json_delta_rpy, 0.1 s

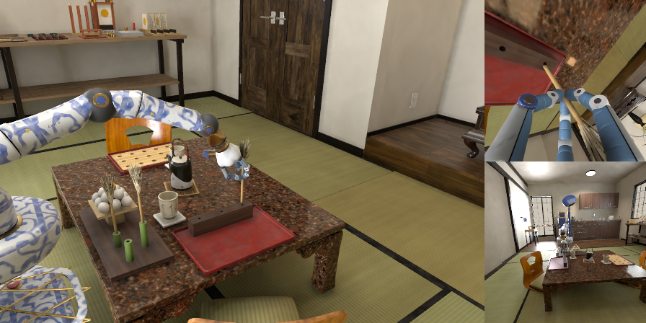R 825 -9 510, 54 0 -84, 84 1 54, 5, tips 0 -11 146, 8 5 147, -10 6 147. Base. Camera 150 -1015 1099, 51 76 -40, 83 -55 2

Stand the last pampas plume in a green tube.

{"arm": {"position": {"x": -18.0, "y": -3.0, "z": 10.1}, "rotation": {"roll": 0.3, "pitch": 0.3, "yaw": 2.5}, "grip": 0.00}}
